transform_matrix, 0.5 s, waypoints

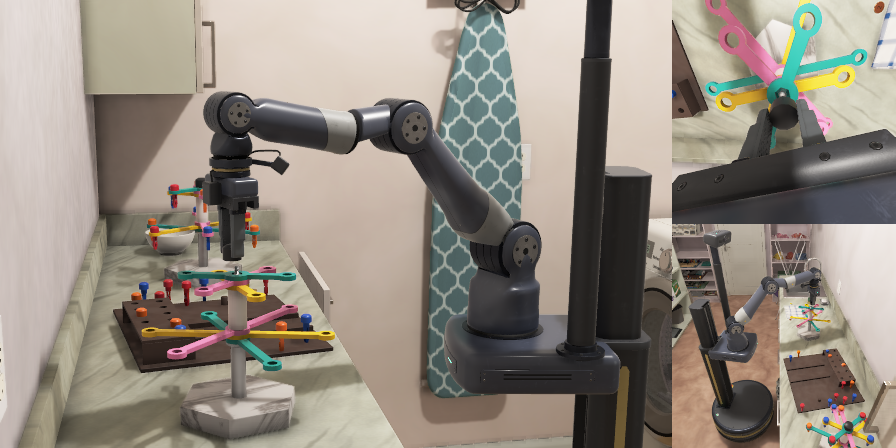R 574 315 297, 0 1 -100, -52 85 1, 31. Base. Camera 400 1821 633, 0 -98 -19, -100 0 0
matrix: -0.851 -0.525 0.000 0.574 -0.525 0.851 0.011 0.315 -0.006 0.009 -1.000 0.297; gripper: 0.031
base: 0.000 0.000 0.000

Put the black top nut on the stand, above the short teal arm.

matrix: -0.853 -0.522 -0.004 0.568 -0.522 0.853 0.010 0.310 -0.001 0.010 -1.000 0.289; gripper: 0.000
